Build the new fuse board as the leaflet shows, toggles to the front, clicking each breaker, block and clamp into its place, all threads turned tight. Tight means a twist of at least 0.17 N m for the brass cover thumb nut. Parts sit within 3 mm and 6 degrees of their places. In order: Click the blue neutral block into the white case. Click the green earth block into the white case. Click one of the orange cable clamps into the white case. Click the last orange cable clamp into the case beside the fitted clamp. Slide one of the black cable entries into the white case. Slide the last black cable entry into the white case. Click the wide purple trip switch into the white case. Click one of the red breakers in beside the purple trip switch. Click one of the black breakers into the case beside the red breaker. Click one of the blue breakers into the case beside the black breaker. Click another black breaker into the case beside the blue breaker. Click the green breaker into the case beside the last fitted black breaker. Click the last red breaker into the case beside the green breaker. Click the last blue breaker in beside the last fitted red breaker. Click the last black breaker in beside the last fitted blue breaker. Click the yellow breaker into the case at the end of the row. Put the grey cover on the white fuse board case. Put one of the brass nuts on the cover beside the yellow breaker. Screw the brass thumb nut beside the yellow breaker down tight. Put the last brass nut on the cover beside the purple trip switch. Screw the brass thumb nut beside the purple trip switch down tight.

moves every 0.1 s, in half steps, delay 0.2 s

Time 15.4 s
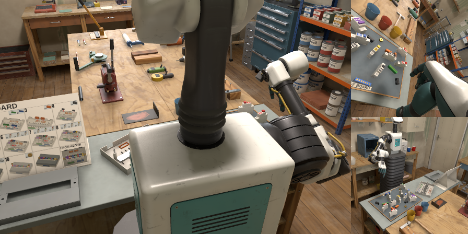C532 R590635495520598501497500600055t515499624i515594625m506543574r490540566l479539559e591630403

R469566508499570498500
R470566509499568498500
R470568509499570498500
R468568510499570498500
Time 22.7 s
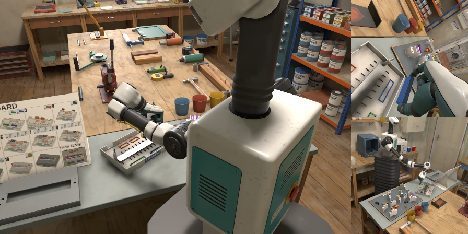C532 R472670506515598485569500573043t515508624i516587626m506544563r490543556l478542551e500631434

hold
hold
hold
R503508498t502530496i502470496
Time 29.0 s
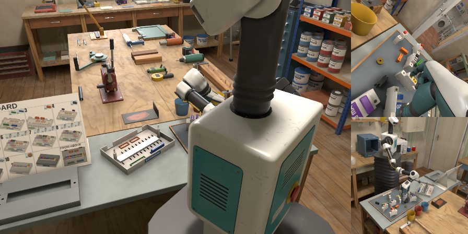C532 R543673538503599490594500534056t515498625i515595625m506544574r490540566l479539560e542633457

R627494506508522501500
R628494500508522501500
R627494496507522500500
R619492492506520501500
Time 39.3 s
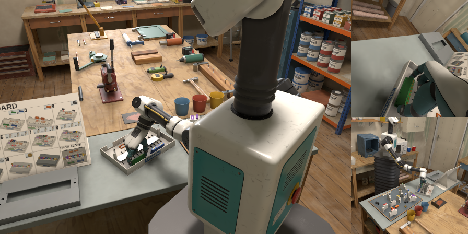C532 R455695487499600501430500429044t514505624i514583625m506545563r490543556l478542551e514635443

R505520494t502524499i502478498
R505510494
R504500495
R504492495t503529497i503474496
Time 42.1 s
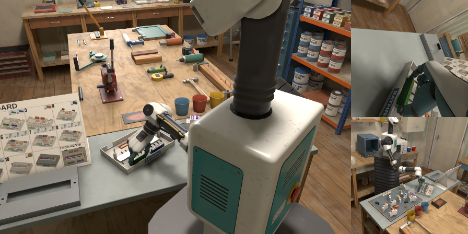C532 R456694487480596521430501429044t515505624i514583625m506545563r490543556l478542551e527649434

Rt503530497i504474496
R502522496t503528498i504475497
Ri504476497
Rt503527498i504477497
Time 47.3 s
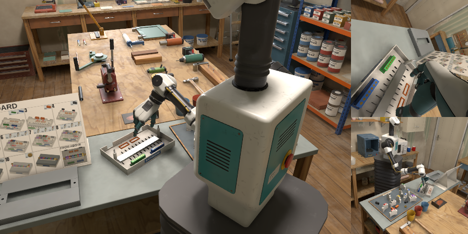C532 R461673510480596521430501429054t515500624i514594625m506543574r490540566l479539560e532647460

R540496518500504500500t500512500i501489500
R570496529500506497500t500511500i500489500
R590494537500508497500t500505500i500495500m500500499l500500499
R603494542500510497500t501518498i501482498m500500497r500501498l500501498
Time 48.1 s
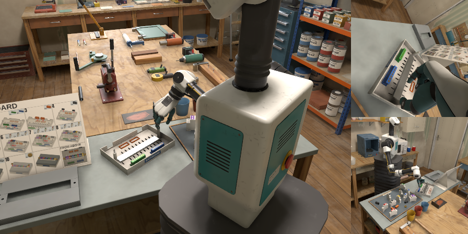C532 R484673520484596522424503435021t516521624i516571625m506543573r490540565l478539559e556645469

R612494548500510497500
R612494548500512497500
R613496550499512496500
R612496551498512497500
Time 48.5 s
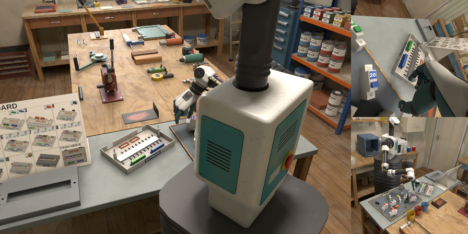C532 R506673530488597523420504440033t515513624i515580625m506543574r490540566l478539560e579635475

R612494551498512497500
R612494551500512497500
R611494549500510497500
R611494549499510496500
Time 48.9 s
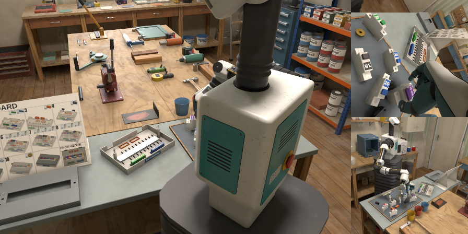C532 R529672540492597523415505447033t515513624i515580625m506543574r490540566l478539560e597618479

R610494547499512496500
R606494545499512496500
R598494541498510497500
R572496530499506498500
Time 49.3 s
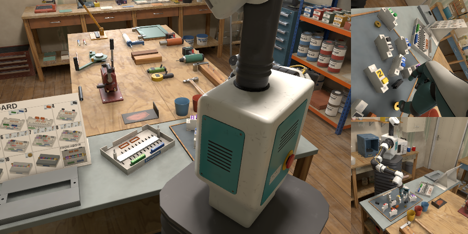C532 R552672550496597523412507454034t515513624i515580625m506543574r490540566l478539560e603606481

R547498518499504498500
R525496507
R507496500500502497500
hold
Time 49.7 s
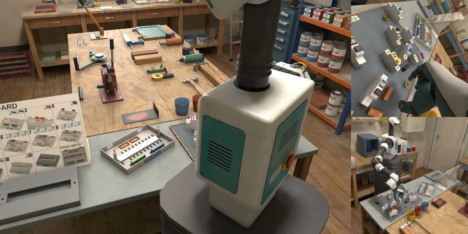C532 R567672558498597522409508459034t515513624i515580625m506543574r490540566l478539560e601606483

R499496496
hold
R500504497
R500520497
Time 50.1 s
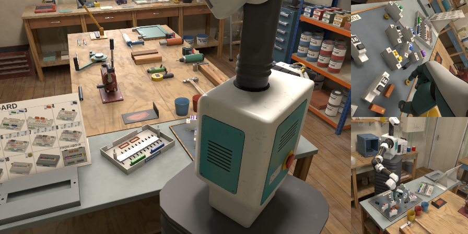C532 R569672558499597522409508459034t515513624i515580625m506543574r490540566l478539560e601606483

R500540497
R500558497
R499568496
R497568495
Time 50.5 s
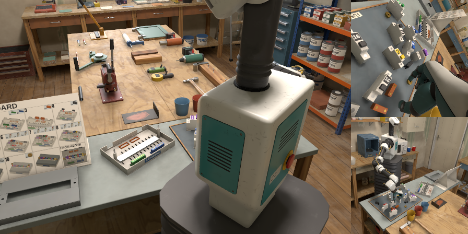C532 R569676559499597522409508459034t515513624i515580625m506543574r490540566l478539560e598609483

R498556497
R498542494
R498524494
hold
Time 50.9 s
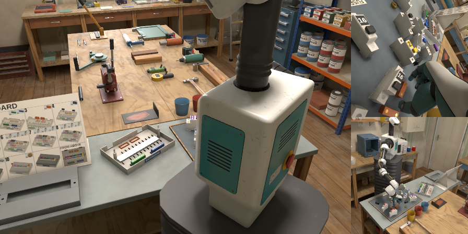C532 R569690559499598522409508459034t515513624i515580625m506543574r490540566l478539560e589617485

hold
hold
hold
hold
hold
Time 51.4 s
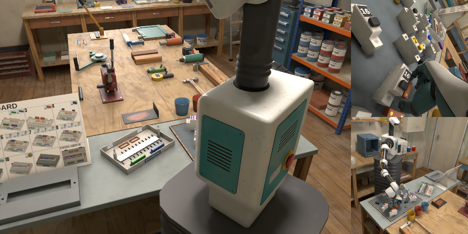C532 R569693559499597522409509459034t515513624i515580625m506543574r490540566l478539560e585619485

R499494491
hold
hold
hold
hold
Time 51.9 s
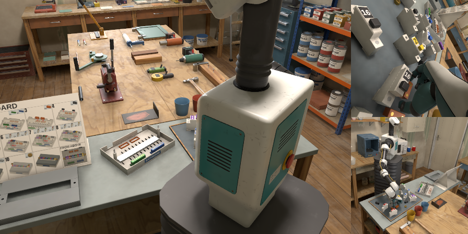C532 R569693558499597522409509459034t515513624i515580625m506543574r490540566l478539560e586619485

Rt500513500i500488500
hold
Rt500503500i500498500
Rt500509498i501492498m500500498r500500498l501500498
Rt501518495i502482495m500500497r500500497
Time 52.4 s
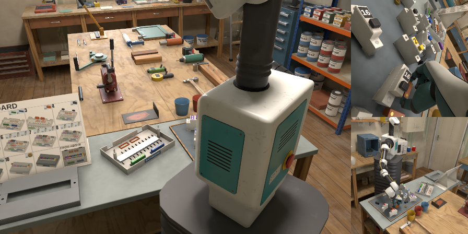C532 R569693558499597522409509459022t515521625i515573626m506543574r490540566l478539560e586619485

Rt502523494i503477494m500500497l501500497
R498482494m500500497r500500497
R498462494t502523494i503476493m500500497r500500497l501500497
R499434496m500500497r500500497
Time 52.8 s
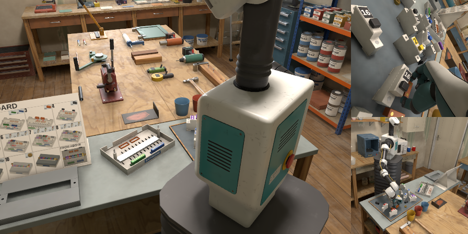C532 R569693558499597522409509459020t515523624i516572625m506543571r491540563l479539557e586619485

R499408496m500500497r500500497l500500498
R483398490m500500497r499500497l500500498
R451410479500496500500
R415440467500494500500m500500497r500501498l500501498
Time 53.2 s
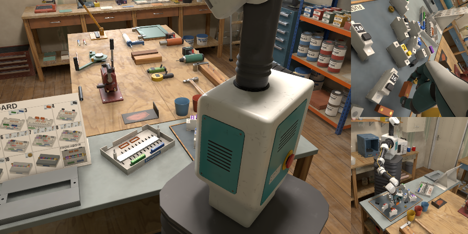C532 R569680558500597523409509459020t515522624i516572625m506543567r491540560l479539554e595613483

R392472459498492501500
R378494456500492503500
R376502456501490502500m500501499r499501499l500501499
R374502457501490502500
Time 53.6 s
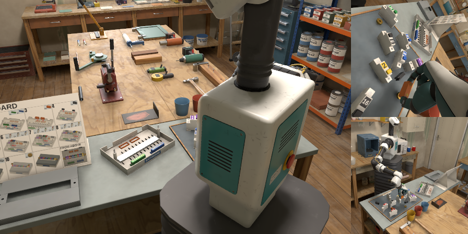C532 R552670552499598522411509455020t515522624i516572625m506543564r491541558l479540552e602607482

R377500457500490500500
R377500457500492500500m500501500r500502499l500501499
R377500457500492500500
R376500456500490500500
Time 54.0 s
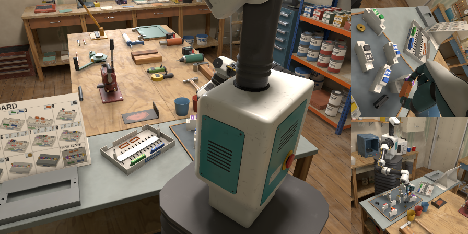C532 R527671544497597522414509450021t515522624i516572625m506544563r490541557l478541551e591621481

R376500456500490500500
R378500456500492500500
R378502456500492500500
R378502456500490500500
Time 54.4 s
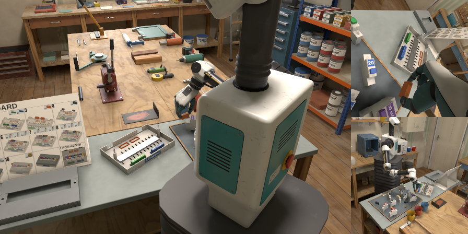C532 R503672536495598522417508444021t515522624i516572625m506545563r490543556l478542551e570635478

R377500457502490499500
R377498457503490500500
R378500456501492502500
R380500455500492500500
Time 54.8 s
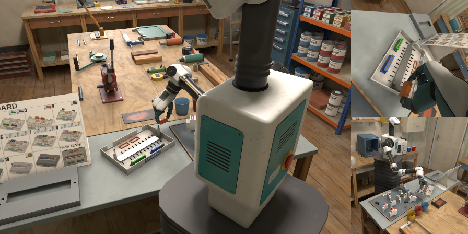C532 R478673528494598521421509439021t515522624i516572625m506545563r490543556l478542551e544640473

R378500456500492500500t503524493
R381504457503490500500
R385514459503490500500
R406534464
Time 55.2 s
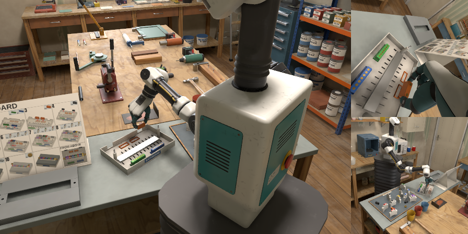C532 R454674520493598521425508435021t515523624i516572625m506545563r490543556l478542551e521636466

R442564477500496500500
R477578489
R495566496
R502542499
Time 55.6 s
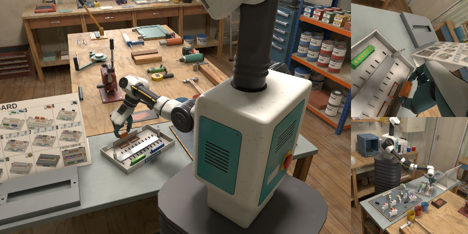C532 R437683515493598520428509431021t516523624i516572625m506545563r490543556l478542551e506627463

hold
hold
hold
hold
